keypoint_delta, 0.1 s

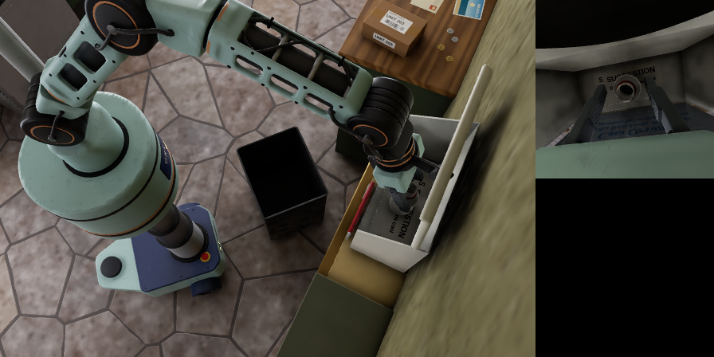R 198 741 257, 37 91 -19, -46 0 -89, 55. Camera 2189, -8 93 37, 100 8 0

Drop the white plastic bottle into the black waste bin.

R501500498484501469516501532
